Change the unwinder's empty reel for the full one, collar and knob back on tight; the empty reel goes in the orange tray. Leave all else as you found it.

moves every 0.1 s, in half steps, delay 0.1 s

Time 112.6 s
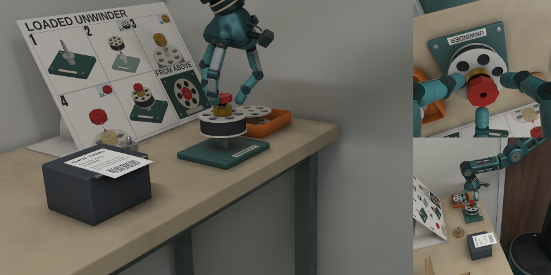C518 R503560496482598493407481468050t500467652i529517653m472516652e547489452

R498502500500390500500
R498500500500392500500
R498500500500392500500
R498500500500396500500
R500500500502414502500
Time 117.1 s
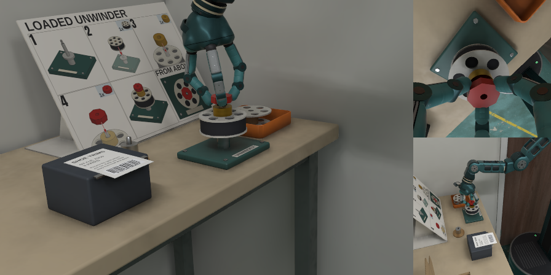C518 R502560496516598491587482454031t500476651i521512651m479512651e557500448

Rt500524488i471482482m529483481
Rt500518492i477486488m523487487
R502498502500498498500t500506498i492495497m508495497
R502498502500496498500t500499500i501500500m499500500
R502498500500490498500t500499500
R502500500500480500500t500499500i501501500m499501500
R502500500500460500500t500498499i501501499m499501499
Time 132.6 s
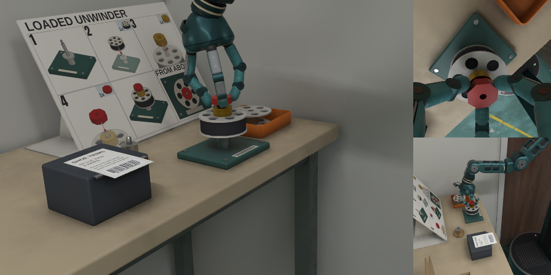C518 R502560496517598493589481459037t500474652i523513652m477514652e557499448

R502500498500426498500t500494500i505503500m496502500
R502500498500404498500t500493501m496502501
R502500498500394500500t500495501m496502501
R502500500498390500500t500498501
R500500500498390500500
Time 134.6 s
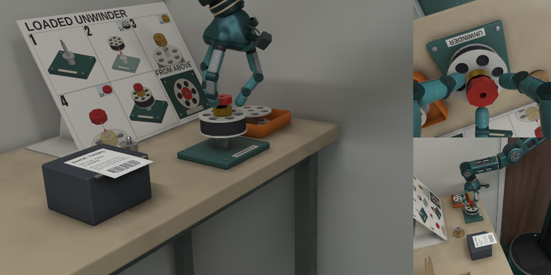C518 R503560496482598492409481463049t500467652i528516652m472516652e547488453

R498500500500388500500
R498500500500388500500
R498500500500390502500
R498502498500390502500
R500500500502404500500
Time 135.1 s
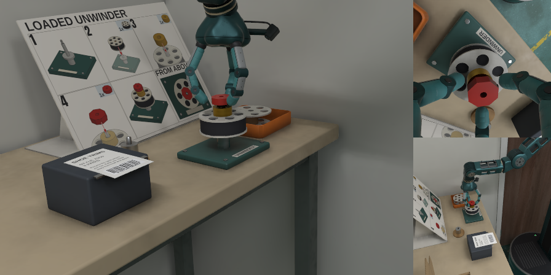C518 R502560496495598481475480405049t500467652i528516652m472516652e552496448

R500500500502426500500
R500500500500454502500
R500500500500480502500
hold
R500500500500500500500
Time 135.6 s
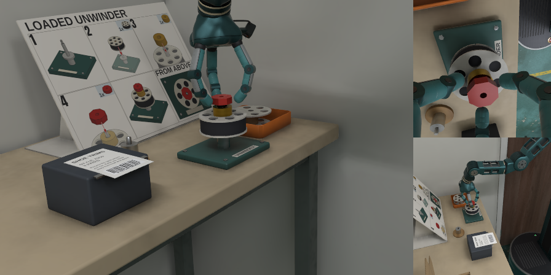C518 R502560496504598482522481404049t500467652i528516652m472516652e554498447

hold
R500500500t500506500i496498500m504498500
Rt500511500i491495500m509495500
R500500500498504500500t500512500i490495500m510494500
R500500500500512500500t500502500i496498500m504498500
R502500500500530500500t500506497i492495496m507496496
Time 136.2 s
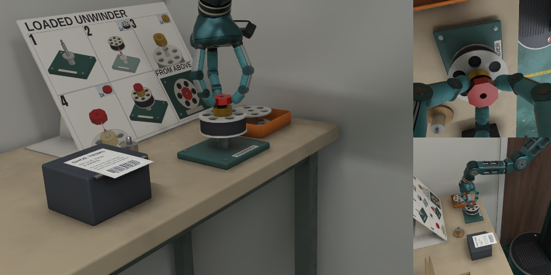C518 R502560496504598481518481404036t500475653i523514653m477513653e554498447

R502500498500552500500t500514493i482489490m517490491
R500500500500574500500t500520490i476486486m523487486
R500498500500594500500i478487487
R500498498500606500500t500520490i475485485m525485485
R500498498500610500500t500523488i472484482m528484482
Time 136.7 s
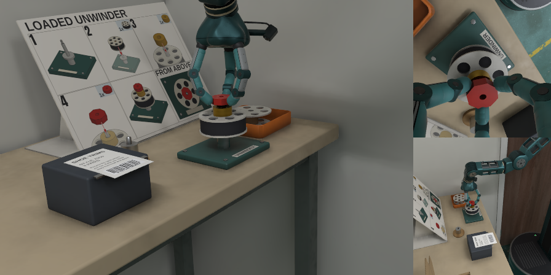C518 R503561496490598483450481415032t500476651i521512651m478512651e551494449

R500498498500612500500t500525486i469482479m531482479
R500498498498612500500
R498496498498610500500
R498496498498610500500t500524487
R498496498500612500500
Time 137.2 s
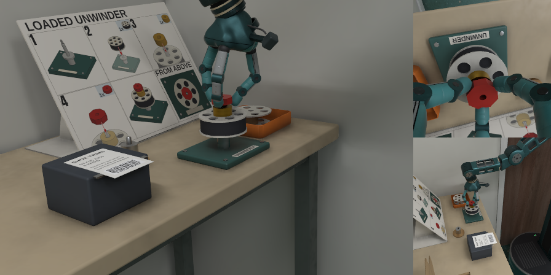C518 R503561495481598502402480508032t500477651i521512651m478512651e546486454

R498496500500612500500
R496496501498612500500
R496496501498612502500
R498496500498610502500
R498496502498610502500
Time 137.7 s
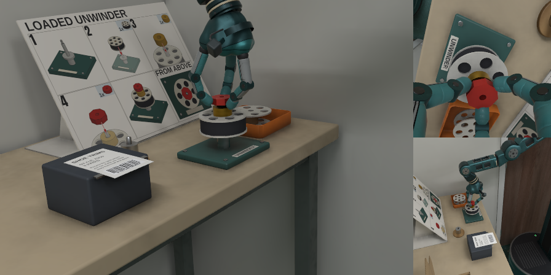C518 R503561495490598517447481582032t500477651i521512651m478512651e546482458

R498498502500612502500
R498496502500612502500
R498496502500612502500
R498498502500612502500
R498498502500612502500
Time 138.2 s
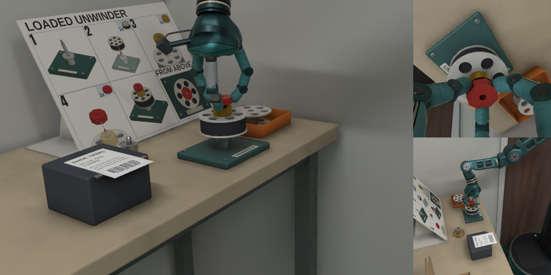C518 R502561496509598517542480589032t500477651i521512651m478512651e551490456

R500496502500612502500
R500498502502612502500
R500498502502612502500
R500496502502612502500
R502498502502612502500
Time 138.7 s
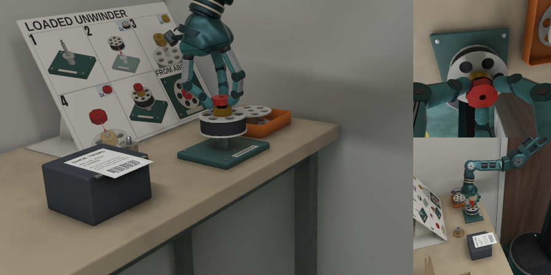C518 R502561496520598501597480510032t500476651i521512651m479512651e556497451

R500498502502600502500
R500498502502578500500
R498496502502548500500
R496498503502522500500
R496498503
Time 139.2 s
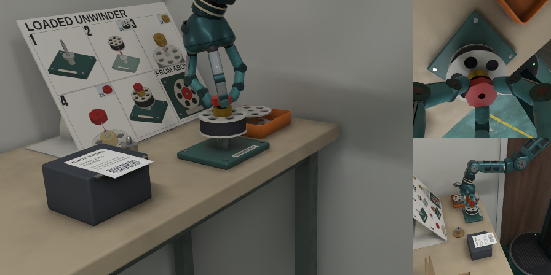C518 R503561496517598491588481456031t500475651i520512651m480512651e557499448

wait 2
Rt500514495i484491492m516490492
Rt500499500i499500500m501500500
Ri501500500m499500500
Rt500499500i501501500m499501500
Rt500499499i501501499m499500499
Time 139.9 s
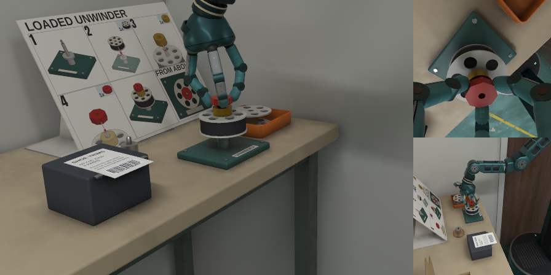C518 R503561496517598491587481455036t500473652i522513652m477513652e557499448

R498498500500502500500t500497499i502501499m499501499
Rt500491500i509505500m492505499
R500500500t500485501i516509501m485509500
Ri514508501
Rt500492501i508505501m492505501
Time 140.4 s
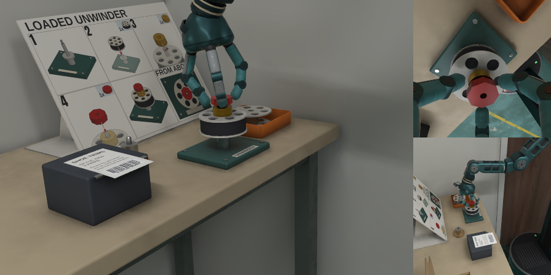C518 R502561496517598491587481454060t500462652i533519652m467519652e557499448

Rm498501501
hold
R500494500
R502482500
R502468500500498502500
